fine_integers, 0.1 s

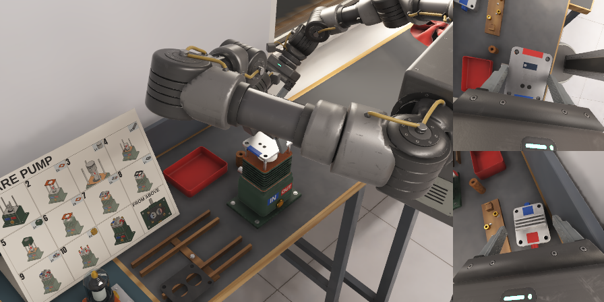R 671 -253 66, 22 68 -70, 95 -31 0, 94. L 452 46 220, -6 -37 -93, -99 16 0, 82. Camera -101 934 1128, 45 -59 -67, -79 -61 0
67092,-25290,6640,-20556,-14995,-8584,9419,45155,4578,22018,18384,-21531,3573,8178

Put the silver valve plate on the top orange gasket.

67073,-25299,6659,-20564,-15000,-8581,9419,45178,4570,21700,18388,-21522,3588,7597
